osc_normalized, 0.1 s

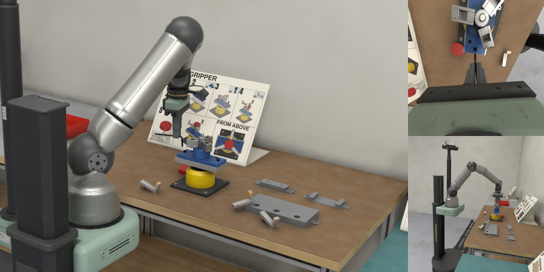R 542 93 1008, 0 0 -100, -96 -28 0, 4. Base. Camera -1106 -1050 1691, 80 50 -32, 55 -84 4

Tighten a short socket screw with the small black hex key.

[0.003, -0.019, -0.013, 0.009, 0.004, 0.000, 0.99, 0.000, 0.000, 0.000]
